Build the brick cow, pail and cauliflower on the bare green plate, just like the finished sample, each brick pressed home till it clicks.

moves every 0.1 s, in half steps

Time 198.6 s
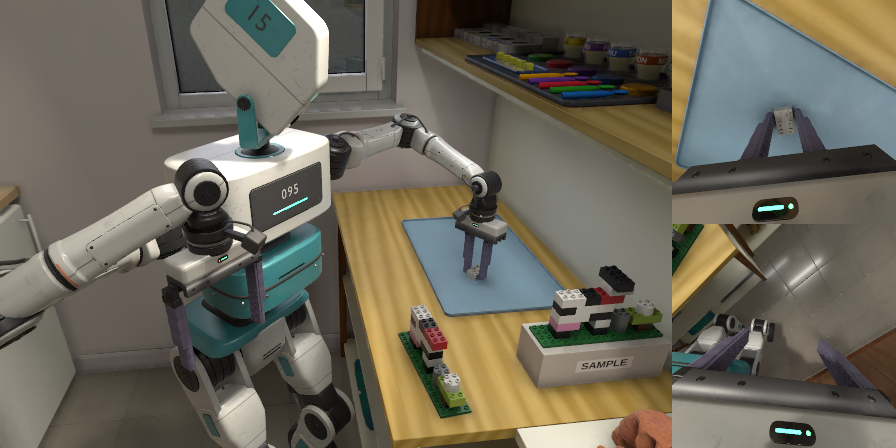C527 R453633406500600500436500423128e390596380 L592693545500600500436500577031e547606602

hold
hold
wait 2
L487490474500502500500
L473480445500508500500
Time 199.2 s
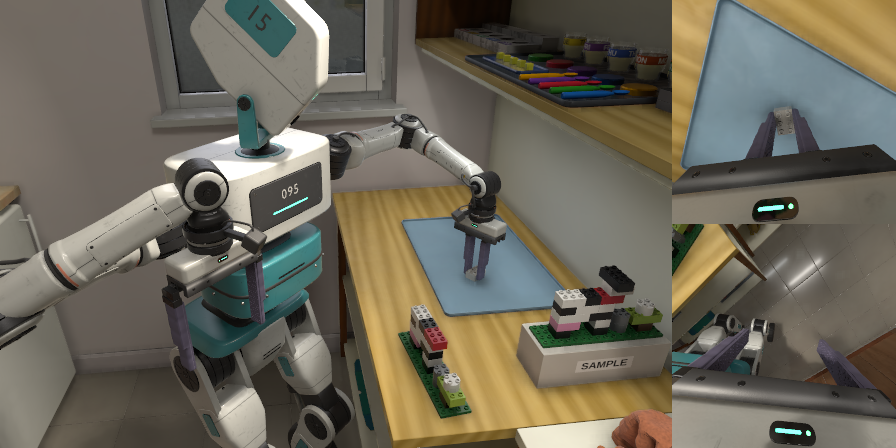C527 R453633406500600500436500423128e390596380 L590691541500600500437500578030e547606601

L465470420500526500500
L457466406498546501500
L454464403500560500500e543506451
L454464403500566500500
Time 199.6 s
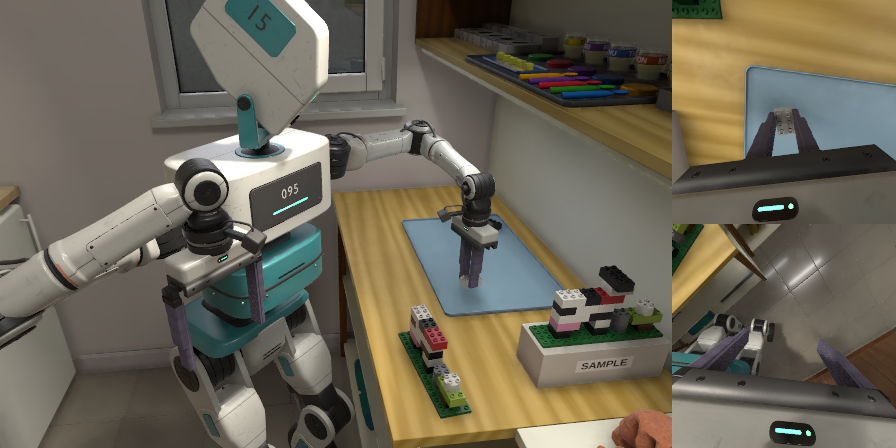C527 R453633406500600500436500423128e390596380 L580684521501600500470500595030e555609593

L454464403500566500500
L453464401499566502500
L453464401499568502500
L454464403500568500500e539496411
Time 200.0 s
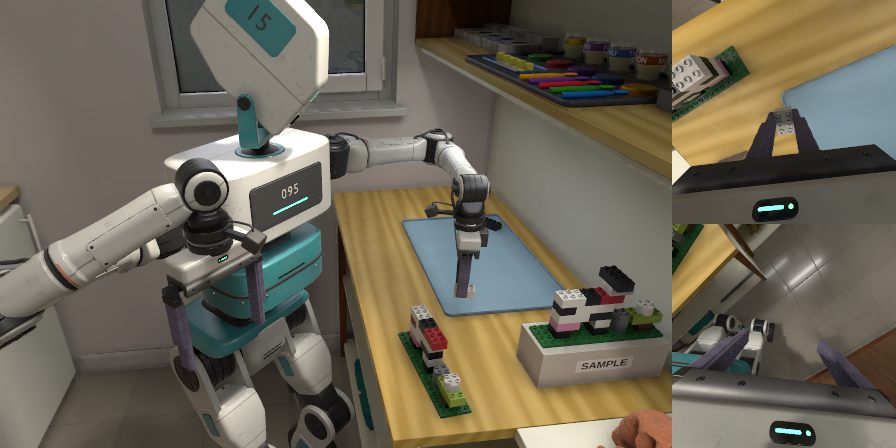C527 R453633406500600500436500423128e390596380 L570676499500600500522500598030e565610576

L454464403500566500500e533492406
L456464402500566500500e527488398
L456464402498566501500e519490398
L453464401498566501500e510492398
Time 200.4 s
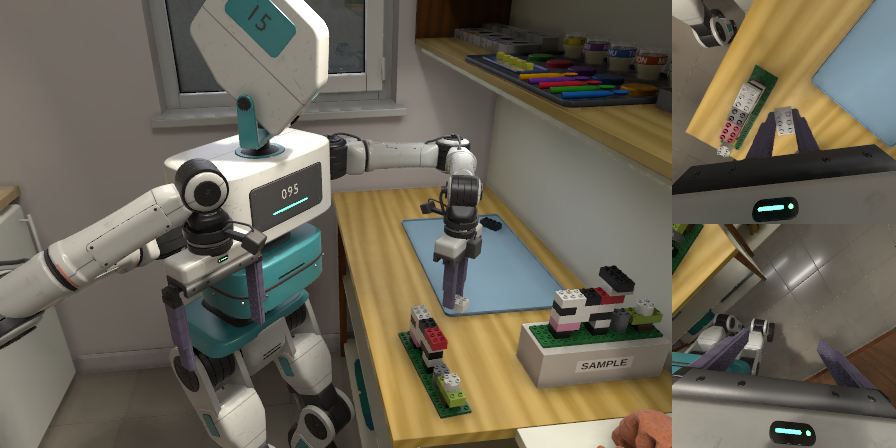C527 R453633406500600500436500423128e390596380 L560667477500600500568500574030e571608553

L454464403500566500500e503486394
L454466404500566500500e495482394
L458474410498562501500e485484405
L463486421498554501500
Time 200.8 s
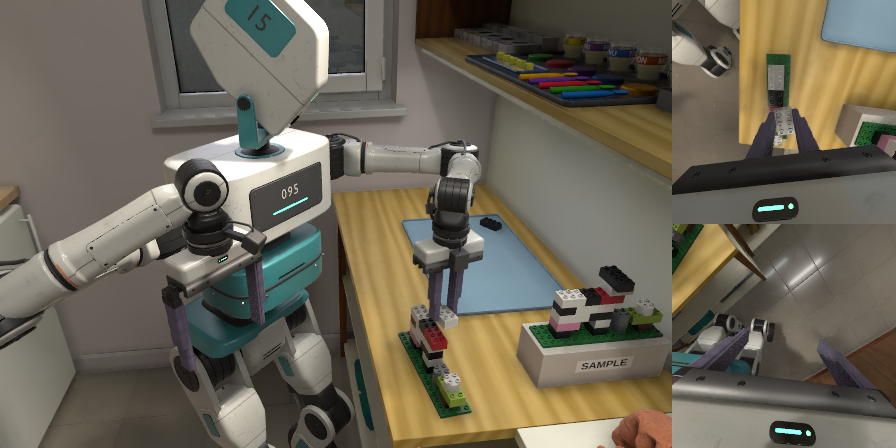C527 R453633406500600500436500423128e390596380 L550661456500600501594500533030e570604530

L477514452498534501500
L493534481498516501500
L499528496498506501500
hold
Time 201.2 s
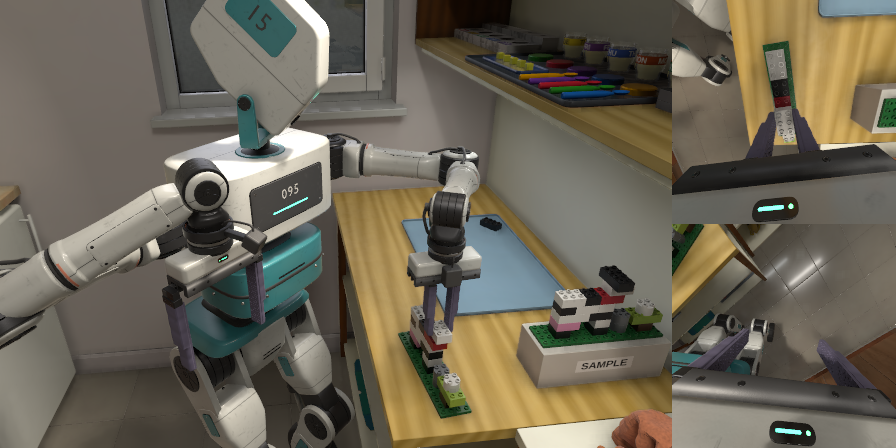C527 R453633406500600500436500423128e390596380 L547666452500600500598500521030e568606523

hold
hold
L502504501
L502508501
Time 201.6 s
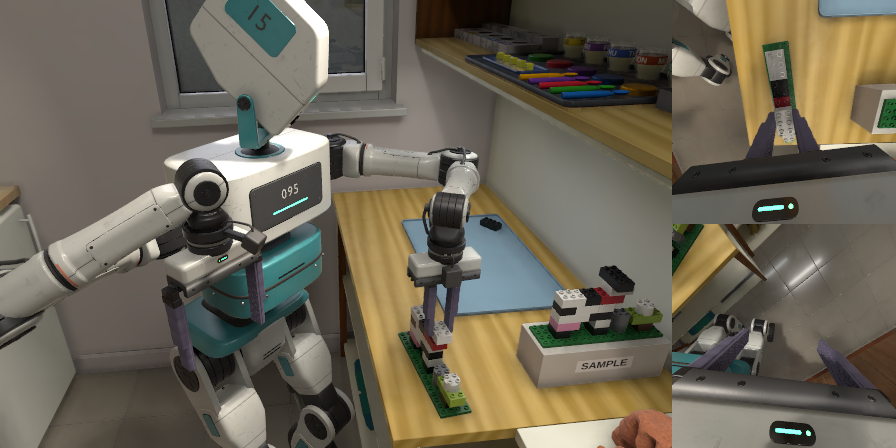C527 R453633406500600500436500423128e390596380 L548666452500600500598500521030e568607524

hold
hold
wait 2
L498500501
hold
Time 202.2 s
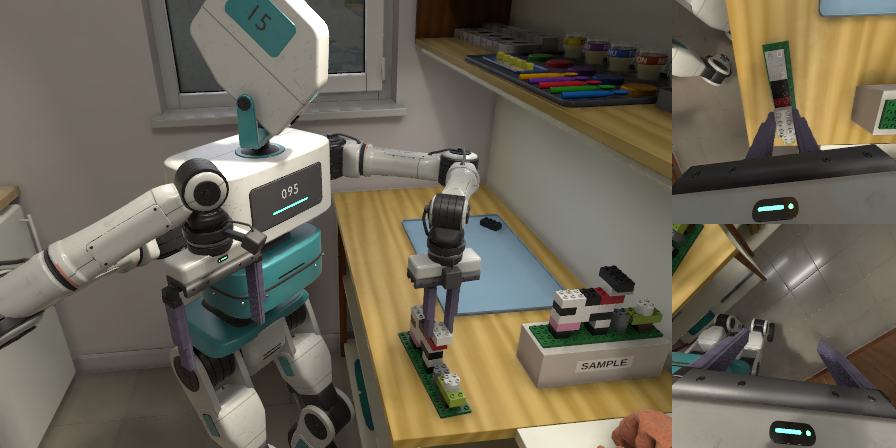C527 R453633406500600500436500423128e390596380 L548667452500600500598500521030e568607524

hold
hold
L500504500
L500510500
L500522500
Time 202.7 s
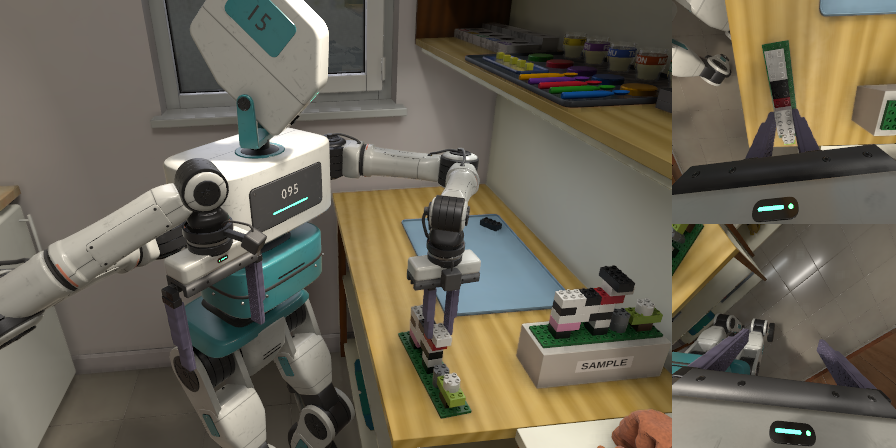C527 R453633406500600500436500423128e390596380 L548668452500600500598500521030e568607524

L500530500502500499500
L500526500
hold
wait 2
L501514502
